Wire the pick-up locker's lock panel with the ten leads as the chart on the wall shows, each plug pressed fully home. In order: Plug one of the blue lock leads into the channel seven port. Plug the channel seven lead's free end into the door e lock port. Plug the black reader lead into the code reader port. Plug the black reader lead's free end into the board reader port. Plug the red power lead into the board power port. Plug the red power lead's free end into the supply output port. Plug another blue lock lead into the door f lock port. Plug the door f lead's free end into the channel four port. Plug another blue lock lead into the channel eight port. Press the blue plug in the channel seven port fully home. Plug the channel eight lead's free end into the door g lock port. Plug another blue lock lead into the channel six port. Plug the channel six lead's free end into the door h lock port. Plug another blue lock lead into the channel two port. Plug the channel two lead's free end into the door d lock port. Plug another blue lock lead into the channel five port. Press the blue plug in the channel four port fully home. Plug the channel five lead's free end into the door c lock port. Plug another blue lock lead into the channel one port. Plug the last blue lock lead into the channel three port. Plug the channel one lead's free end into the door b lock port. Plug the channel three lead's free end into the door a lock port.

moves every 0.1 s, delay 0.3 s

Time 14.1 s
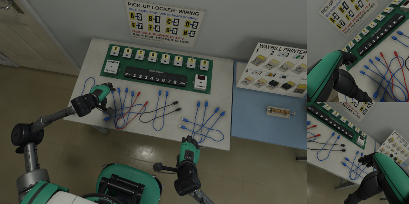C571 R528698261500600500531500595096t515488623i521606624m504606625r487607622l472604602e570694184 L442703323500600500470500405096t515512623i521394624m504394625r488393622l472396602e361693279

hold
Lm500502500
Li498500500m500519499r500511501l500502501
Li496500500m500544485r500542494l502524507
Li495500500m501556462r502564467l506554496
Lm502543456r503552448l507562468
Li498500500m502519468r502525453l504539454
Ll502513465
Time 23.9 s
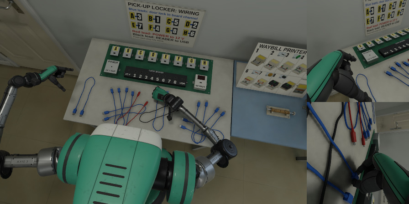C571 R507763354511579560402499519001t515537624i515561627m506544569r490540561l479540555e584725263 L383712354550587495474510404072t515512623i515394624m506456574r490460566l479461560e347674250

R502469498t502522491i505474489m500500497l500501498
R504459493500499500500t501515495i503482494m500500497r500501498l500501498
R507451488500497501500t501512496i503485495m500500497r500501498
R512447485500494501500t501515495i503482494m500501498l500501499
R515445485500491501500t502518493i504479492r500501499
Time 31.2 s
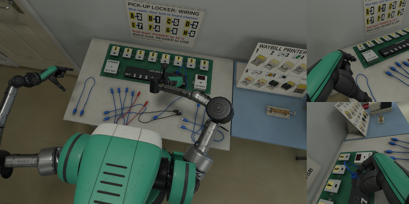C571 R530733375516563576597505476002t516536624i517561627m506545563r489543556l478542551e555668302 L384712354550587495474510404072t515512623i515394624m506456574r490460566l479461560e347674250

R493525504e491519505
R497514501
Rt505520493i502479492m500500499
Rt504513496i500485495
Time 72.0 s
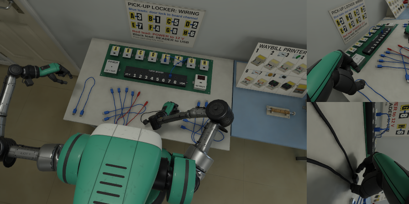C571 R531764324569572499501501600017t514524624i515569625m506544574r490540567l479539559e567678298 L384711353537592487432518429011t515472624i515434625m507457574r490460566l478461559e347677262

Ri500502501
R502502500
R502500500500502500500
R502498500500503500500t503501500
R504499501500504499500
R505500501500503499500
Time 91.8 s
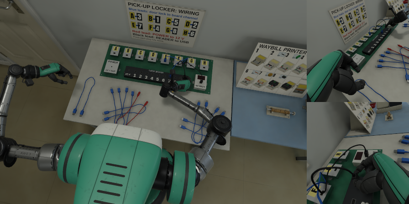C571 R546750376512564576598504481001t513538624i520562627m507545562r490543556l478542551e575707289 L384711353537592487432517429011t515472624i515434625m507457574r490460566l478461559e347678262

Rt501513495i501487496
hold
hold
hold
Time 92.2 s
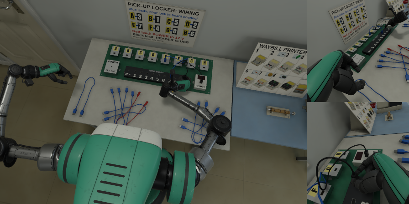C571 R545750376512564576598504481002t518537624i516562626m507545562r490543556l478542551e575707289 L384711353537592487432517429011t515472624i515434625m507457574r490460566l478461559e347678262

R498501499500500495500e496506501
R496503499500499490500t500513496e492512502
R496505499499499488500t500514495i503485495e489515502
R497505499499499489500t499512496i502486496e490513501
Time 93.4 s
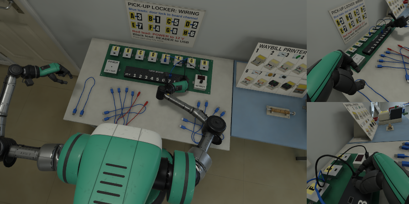C571 R544752375522561576598487483002t515537624i515563626m507545562r490543556l478542551e571713289 L384711353537592487432517429011t515472624i515434625m507457574r490460566l478461559e347677262

R501500500501503505500e499509496
R502499500501502503500
Rt500513496
hold
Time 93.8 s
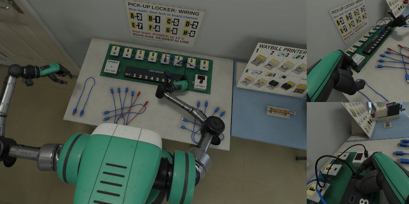C571 R544752376521562576598493479002t515537624i515563626m507545562r490543556l478542551e570715289 L384711353537592487432517429011t515472624i515434625m507457574r490460566l478461559e347677262

hold
hold
hold
R500500500501502503500
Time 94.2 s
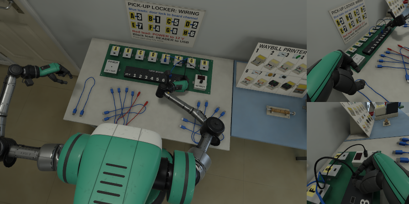C571 R544752376521562576597494478002t514537624i515563626m507545562r490543556l478542551e569716289 L384711353537592487432517429011t515472624i515434625m507457574r490460566l478461559e347677262

R500501500502503505500e497507498
R500503500
R500504499501501501500e497510496
R500504500e497510497
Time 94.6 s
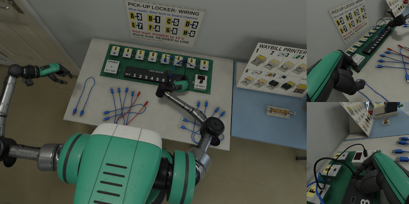C571 R544752376520562576597498476002t514537624i515563626m507545562r490543556l478542551e569717288 L384711353537592487432517429011t515472624i515434625m507457574r490460566l478461559e347677262

R500505500t501514495i503485496e497509497
R500504500t500517493i503482494
Rt500519492i503480493
Rt501521491i503477491
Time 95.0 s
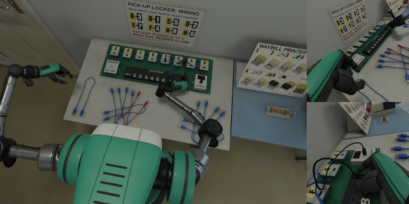C571 R544753376520561577597499475002t514537624i515563626m507545562r490543556l478542551e568721287 L384711353537592487432517429011t515472624i515434625m507457574r490460566l478461559e347678262

Rt502523490i504475490
R500503500t502525489i505473489
R500505500499501500500
R500506500499502500500e494507500
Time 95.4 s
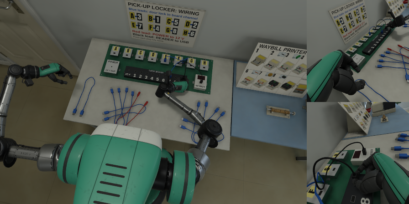C571 R544753376520561577597499475001t514538624i515562626m507545562r490543556l478542551e568721287 L384711353537592487432518429011t515472624i515434625m507457574r490460566l478461559e347677262

hold
hold
R501505501
hold
hold
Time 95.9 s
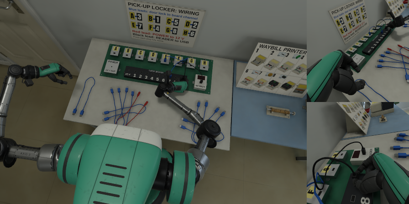C571 R544754376522561576596499473001t514538624i515562626m507545562r490543556l478542551e567722287 L384711353537592487432518429011t515472624i515434625m507457574r490460566l478461559e347677262

R500504500499501500500t502529486i505469486
R500503500t503532484i506467484e495506499
Rt503532483i506466483e495508497
R501505500
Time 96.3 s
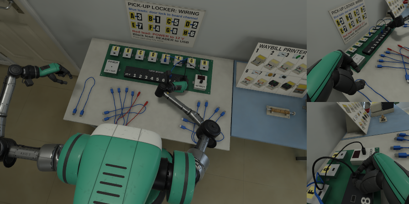C571 R544754376522561576596499473001t514538624i515562626m507545562r490543556l478542551e566722287 L384711353537592487432518429011t515472624i515434625m507457574r490460566l478461559e347677262

R501507500e496507497
R501508500e496509497
R501508500
R501508500
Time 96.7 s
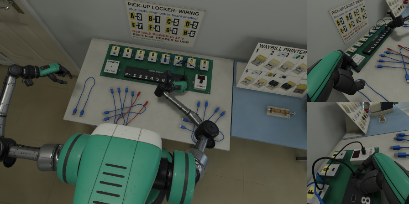C571 R544754376523561576596499472000t514539623i516562626m507545562r490543556l478542551e565725286 L384711353537592487432518429011t515472624i515434625m507457574r490460566l478461559e347677262

R501507500498500500500
hold
hold
R501506501498501500500
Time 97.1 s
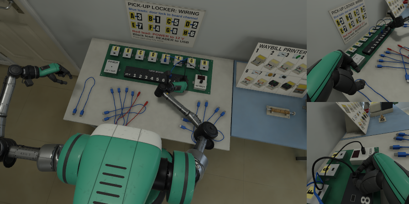C571 R544754376523561576596499472000t514539623i516562626m507545562r490543556l478542551e564726285 L384711353537592487432518429011t515472624i515434625m507457574r490460566l478461559e347678262

R501505502497501501500e494504500
R501506502e494507498
R501507501498500500500e495508496
R501510500e496508496
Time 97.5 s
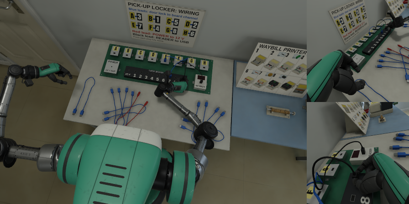C571 R544754376524561575596498472000t514539623i516562626m507545562r490543556l478542551e563727286 L384711353537592487432518429011t515472624i515434625m507457574r490460566l478461559e347677262

R501511500e496507496
Re497506497
L501500501
hold
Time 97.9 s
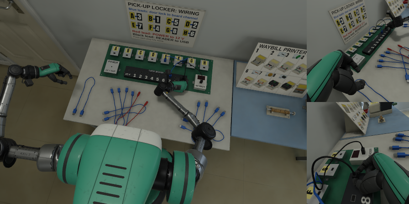C571 R544755376524562575596498471000t514539623i516562626m507545562r490543556l478542551e562729284 L384711353537592487432518429011t515472624i515434625m507457574r490460566l478461559e347677262

hold
R501504500
R501501500e498503498
R501499500e497505497
R501498500e496505498
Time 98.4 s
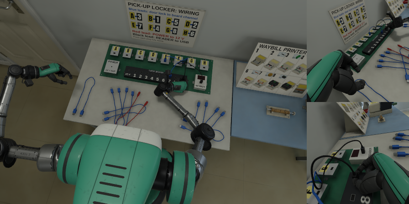C571 R544755376524562575596498471000t514539623i516562626m507545562r490543556l478542551e561730284 L384711353537592487432518429011t515472624i515434625m507457574r490460566l478461559e347677262

hold
hold
R502499499500500500500t503524489i505473489 L512503498501503502500t500504500i500497500
R502500499t501509497i502491497e498504497 L525507497502507505500i500496500
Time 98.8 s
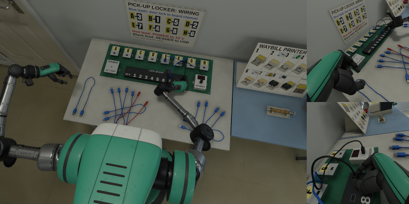C571 R544754376523563574596498471000t513538623i515562626m507545562r490543556l478542551e560732283 L384711353537592486432517429011t515472624i515434625m507457574r490460566l478461559e347677262

R503500499t500499500i500501500e496507496 L537511496504512508500
R503499498i500502500e497507495 L543513495505515511500
R500492493t500499500i499502500e498507494 L548515494507519512500
R498482487500499500500t500500499i499503500e499508491 L549515494510522512500
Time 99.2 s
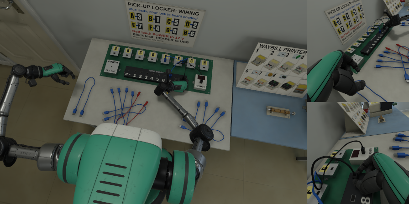C571 R544754376523563574596498471002t513537623i515562626m507545562r490543556l478542551e559733282 L390713353532594486426515434016t515475624i515432625m507457574r490460566l478461559e347678264

R499470482499495500500t501496499i500505500m500500502r500499501l500499501e505509486 L548515493512524511500
R504462480499489499500t501494500i500502500r500499502l500500503e517503483 L546515493514525510500
R510457482499482498500t501494501m500500505r500498506l500499503 L545515492515525507500
R515455484498475498500t501497501i500499499m500499508r500499504l501498506 L544514492517524505500
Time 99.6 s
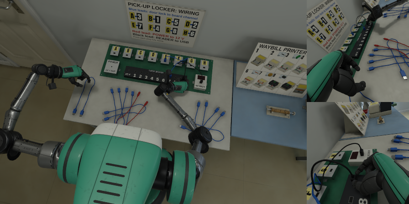C571 R544749373522563574596498473005t513535623i515565626m507545562r490543556l478542551e560736279 L409720351512599491409507459017t515476624i515430625m507457574r490460566l478461559e348684273

R521459482497471498500i500499499r500498504 L543515492518523503500
R525465478498470498500t501500500m500501504r500498503l500500503e555470451 L543516492520523501500
R529473475498469497500t501500500i500499500m500500502r500499503l500500502e557459438 L543517491520521498500
R529479474498469497500m500500502e552446430 L541516491520519496500
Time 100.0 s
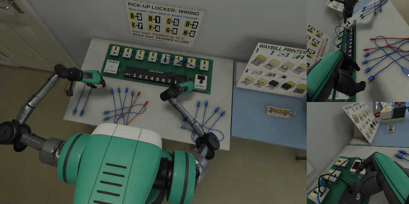C571 R548732365502565576600495501012t514528624i515567626m507544569r490541561l478540556e576732268 L426726349501599511400502494017t515476624i515430625m507457574r490460566l478461559e351689282

R522486479498475498500m500499503r500500502e536450441 L532513493516514496500
R515490486499483499500r500500502l501500501e520461458 L522509495512508497500
R513495490499488500500e513463467 L516508497509505497500
R511495491499488499500r500501501e511457471 L516508498508505497500
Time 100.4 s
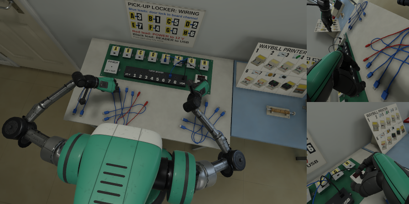C571 R558722355474569568590492542011t515528624i515566625m507544572r490539564l478539559e596713243 L444733347510593536403501524017t515476624i515430625m507457574r490460566l478461559e353693285

R508495492499488499500e504482476 L517508497508505497500
R512495489498485499500e493518476 L520510496509505497500
R520496484498482499500e486537472 L525514495512505496500
R525495480498479498500e486530473 L530516494513505495500
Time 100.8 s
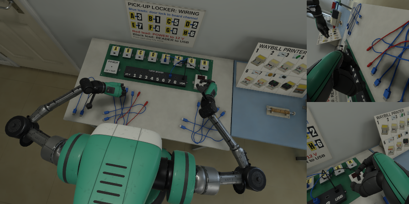C571 R562720350463570561580491559011t515528624i515566625m507543574r490540566l479540559e600700231 L452736346517587547405501532017t515476624i515430625m507457574r490460566l478461559e354696287

R526494477498474498500 L530521496512505495500
R528493475498470498500 L527526500511504496500
R530493473498468497500 L519528504507502497500
R530492472498467497500 L511525507e508512507
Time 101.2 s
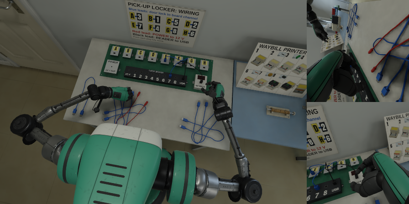C571 R567718345451572549565492576011t515528624i515566625m507543574r490540566l479540559e596710223 L461741345524578558407500538017t515476624i515430625m507457574r490460566l478461559e356699289

R530491471498468497500 L504516507
R530491470498470498500 L501507503501500500500
R528492471498474498500
R525492474498479498500
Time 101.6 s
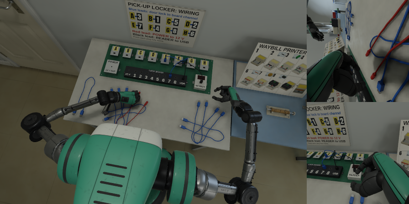C571 R581715332438576520522493597011t515528624i515566625m507543574r490540566l479540559e595712221 L470752348529571564409500541017t515476624i515430625m507457574r490460566l478461559e360707293

R520494478498485498500
R516497483498489498500
R510499489498493499500
hold
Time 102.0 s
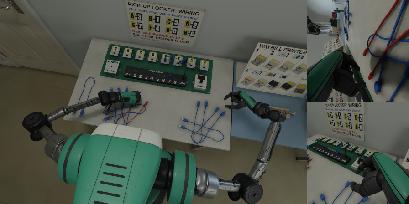C571 R592712320437578497490495599011t515528624i515566625m507543574r490540566l479540559e598706225 L470753348529570565409500541017t515476624i515430625m507457574r490460566l478461559e360707293

hold
hold
L502507504t500499500
L505515509499501500500t500494499i500504499m500500499
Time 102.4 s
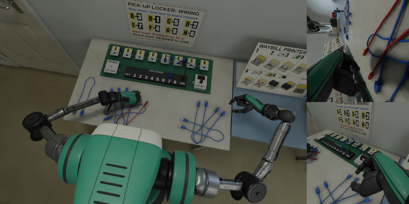C571 R596712316438578491482497598011t515528624i515566625m507543574r490540566l479540559e599704226 L470753348529570565409500541017t515476624i515430625m507457574r490460566l478461559e360707293

L507519511t500498500i499501500m499500500
L506518510t500496500i500503500
L504516507t501493499i501506499m500500498r500500498l501500498
L502512505t500499500i500501500m500500501r501500500l501500500
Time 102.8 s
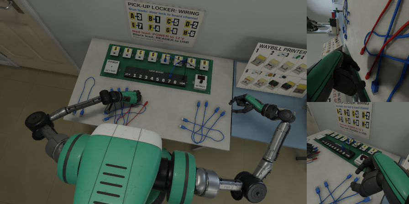C571 R596712316438578491482497598011t515528624i515566625m507543574r490540566l479540559e599704226 L472758351530571564409500542013t515472624i515433625m506457574r490460566l478461559e363710295

L501506502t500504500i500498500m500500501r500500501
Li499496501r500500501l500500501
Lt500505501
hold
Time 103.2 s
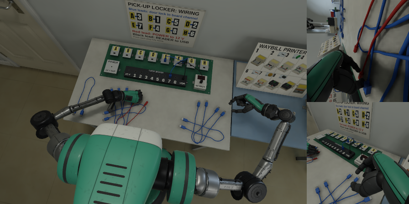C571 R596712316438578491482497598011t515528624i515566625m507543574r490540566l479540559e599704226 L473763353530571564409500542010t515470624i516434625m506457574r490460566l479461559e365713296

Lt501502501
hold
hold
Lt501496500i500503500
